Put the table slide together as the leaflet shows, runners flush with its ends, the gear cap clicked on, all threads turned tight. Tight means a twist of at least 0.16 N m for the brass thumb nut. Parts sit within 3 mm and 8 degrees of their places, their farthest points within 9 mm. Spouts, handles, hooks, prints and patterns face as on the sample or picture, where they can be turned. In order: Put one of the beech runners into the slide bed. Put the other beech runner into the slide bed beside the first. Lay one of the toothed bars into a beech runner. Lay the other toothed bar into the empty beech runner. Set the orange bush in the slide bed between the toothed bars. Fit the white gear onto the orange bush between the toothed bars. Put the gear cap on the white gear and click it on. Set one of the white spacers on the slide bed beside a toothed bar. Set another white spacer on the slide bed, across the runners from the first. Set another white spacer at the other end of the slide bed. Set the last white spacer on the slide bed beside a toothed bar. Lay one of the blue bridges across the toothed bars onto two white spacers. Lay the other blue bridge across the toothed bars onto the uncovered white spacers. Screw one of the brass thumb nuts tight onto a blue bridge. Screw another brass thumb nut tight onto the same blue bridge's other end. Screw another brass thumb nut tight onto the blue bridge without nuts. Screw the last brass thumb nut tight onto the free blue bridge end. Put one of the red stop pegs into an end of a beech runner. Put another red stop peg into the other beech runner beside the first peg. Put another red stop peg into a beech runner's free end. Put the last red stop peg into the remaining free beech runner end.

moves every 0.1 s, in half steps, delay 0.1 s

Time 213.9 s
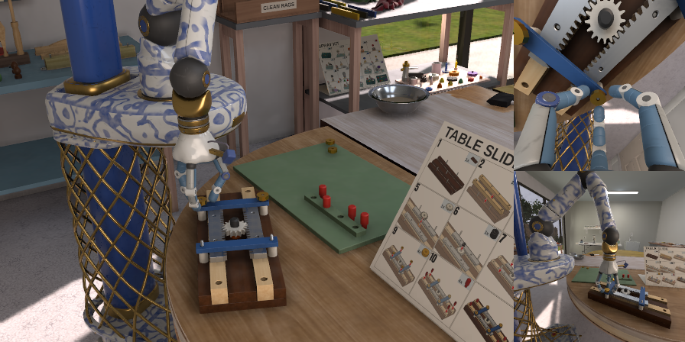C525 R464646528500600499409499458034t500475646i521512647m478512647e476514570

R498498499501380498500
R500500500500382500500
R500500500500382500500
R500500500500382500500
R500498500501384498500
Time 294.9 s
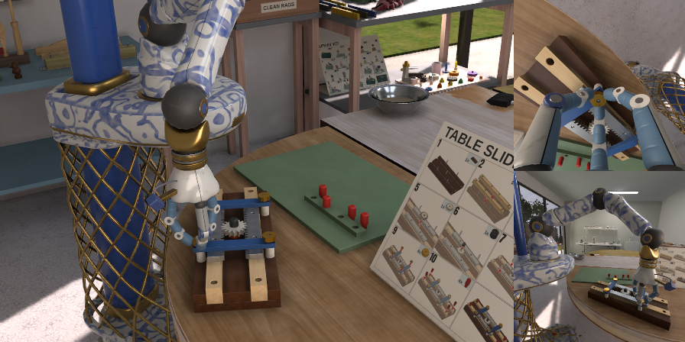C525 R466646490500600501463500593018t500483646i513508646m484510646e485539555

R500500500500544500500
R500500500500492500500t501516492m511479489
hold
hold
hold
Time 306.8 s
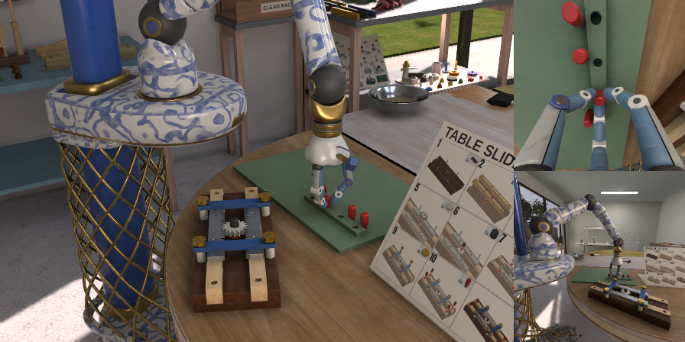C525 R530656543500600500400500507012t500487647i512507647m487507647e508531590

Rt500516491i479488486m521488486
Ri480489487
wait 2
R500490500
R495480502
R477474506
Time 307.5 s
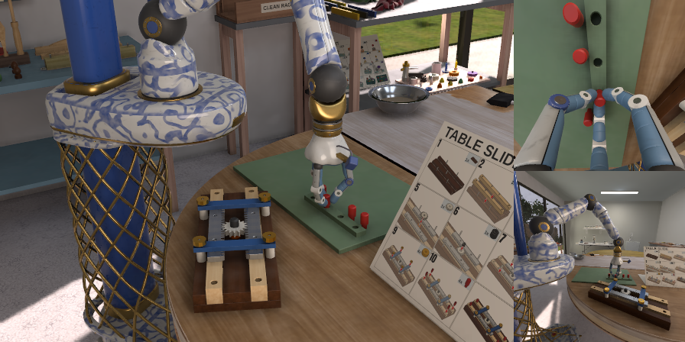C525 R530655543500600500400500507011t500488646i512507646m488507647e508531590

R454472511500498500500
R430472519
R414474524500496500500
R406474527
R402474525501496503500
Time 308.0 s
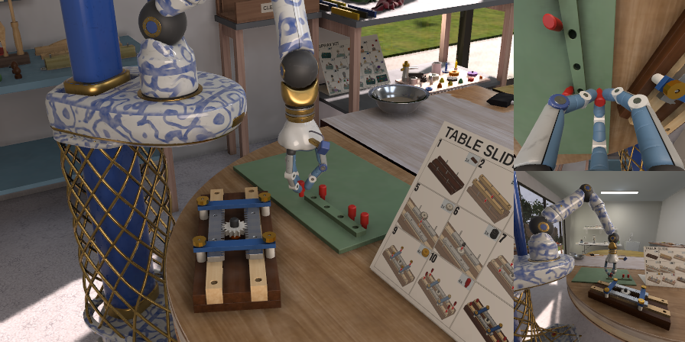C525 R514649547501600500400501505011t500488646i512507646m488507647e500520591

R404476526
R404480526501498503500
R414486524502498501500
R429492520
R453502514501498503500
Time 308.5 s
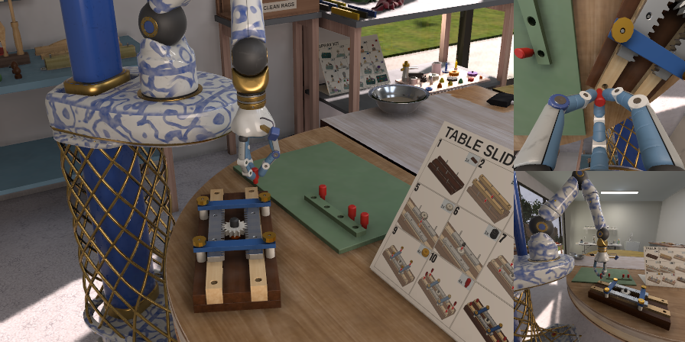C525 R489643554501600500400501503011t500488646i512507646m488507647e483508589

R474508507
R489508504
R496504500500500500500
hold
hold
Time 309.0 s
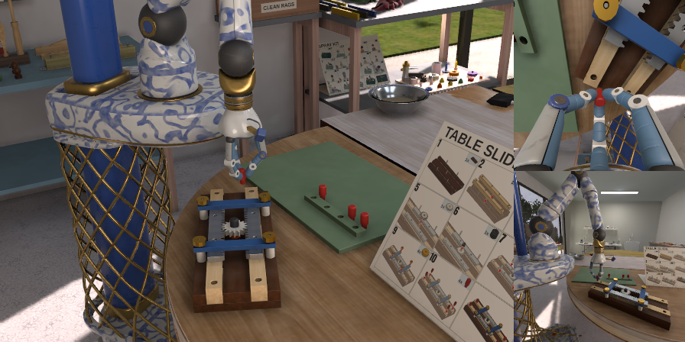C525 R485645555500600500400500502011t500488646i512507646m488507647e482508587

R506496496
R513494491
R521494486
R526500484498500499500
R520506488
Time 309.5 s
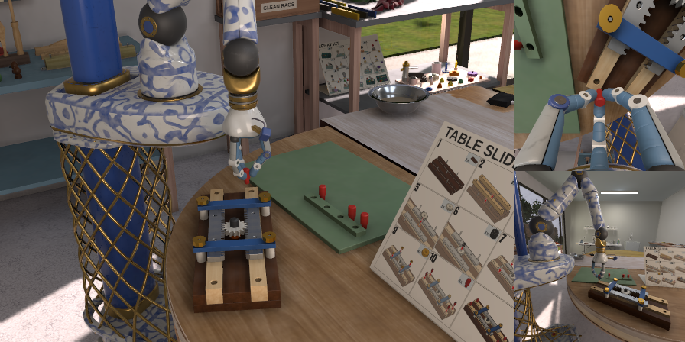C525 R489644553500600500400500502011t500488646i512507646m488507647e483508589

R508512493
hold
R500504500
hold
hold
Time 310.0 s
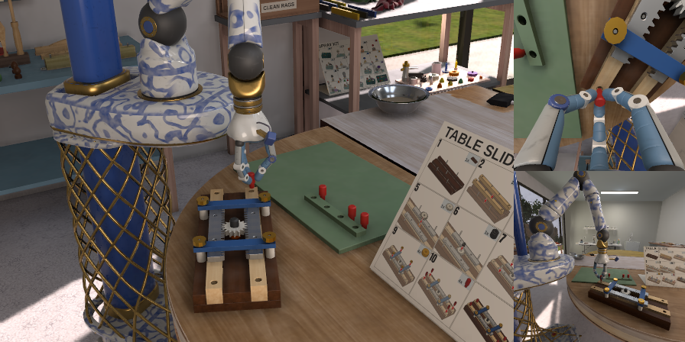C525 R490646552500600499400500502011t500488646i512507646m488507647e485510587

hold
R499504502
R498508504
R498510504
R499510502
R500510500
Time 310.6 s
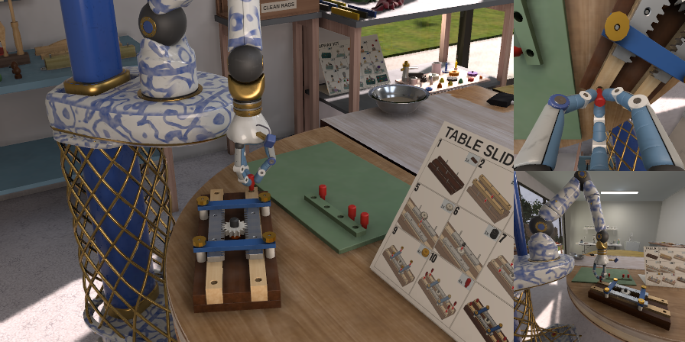C525 R490648553500600499400500502011t500488646i512507646m488507647e486511586

R500510500
R500510500
R499510502
R499510502t500514492m521489486
R499510502
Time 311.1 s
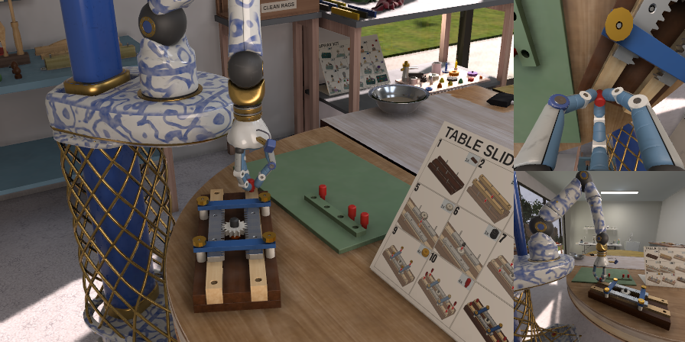C525 R490650553500600499400500502011t500488646i512507646m488507647e486512584

R502508501
hold
R500500500
hold
hold
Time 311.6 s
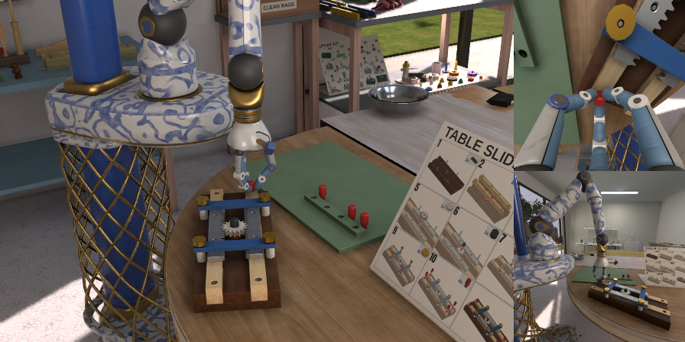C525 R490651553500600499400500502010t500487646i512507646m488507646e486513583

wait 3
Rt500509496i487494493m513493493
Rt500501499i498499499m502499499
Rt500499500i501500500m499500500
Rt500499500i501501500m499501500
Rt500498500i501501500m499501500
Rt500498500i502501500m498501500
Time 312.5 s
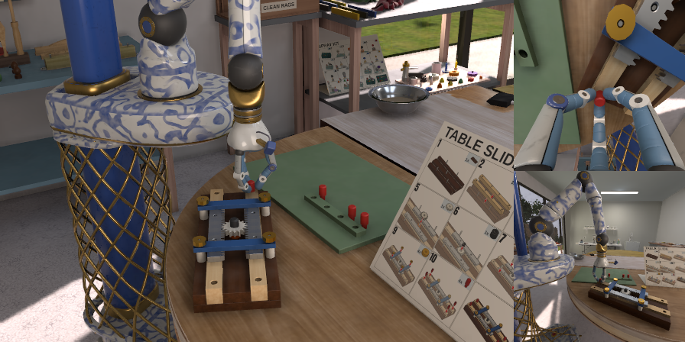C525 R490651553500600499400500502016t500485646i514508647m486508647e486513583

Rt500496500i503502500m497502500
Rt500497500
hold
Rt500499500
Rt500499500m499500500
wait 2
R502488501
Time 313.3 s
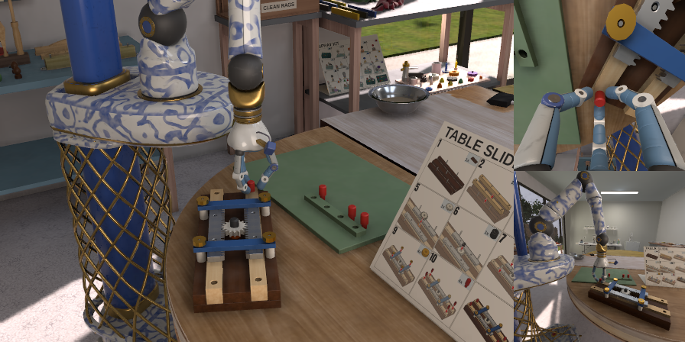C525 R490651553500600499400500502023t500481646i517510647m483510647e486513582

R506474501
R523458503
R547452504502498501500
R577464507502496501500
R598486509500496500500
